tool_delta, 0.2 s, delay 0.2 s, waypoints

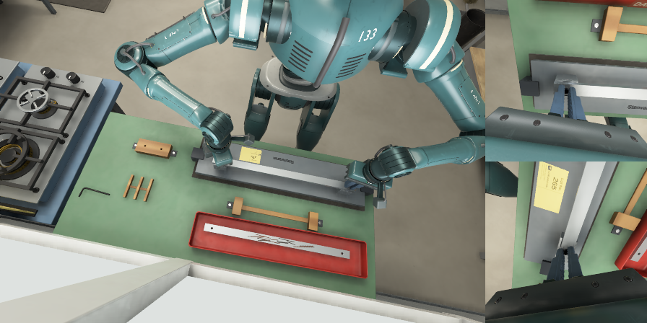R -32 675 261, 0 100 0, 32 0 -95, 9. L 391 675 181, 0 100 -1, -94 0 34, 9. Base. Camera 770, 6 93 35, 100 -6 0

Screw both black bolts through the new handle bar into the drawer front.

R500499500500499609491 L500500500500500608491 B500501500
